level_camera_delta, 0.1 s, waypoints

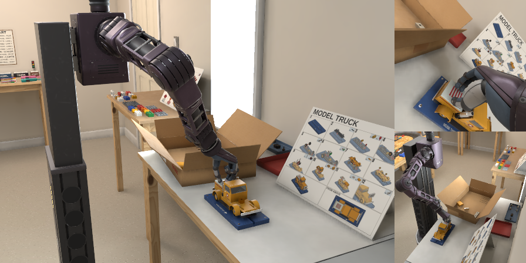R 81 493 1164, 0 100 1, 90 -1 43, 19, tips 12 24 104, 20 56 105, 5 56 105, -8 34 55, -18 33 50. Base. Camera 575, 0 28 96, 100 1 0

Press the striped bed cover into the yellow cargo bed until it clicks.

R500498500499501500501t500499501i500500500m500500500r500500500l500500500 B501500500
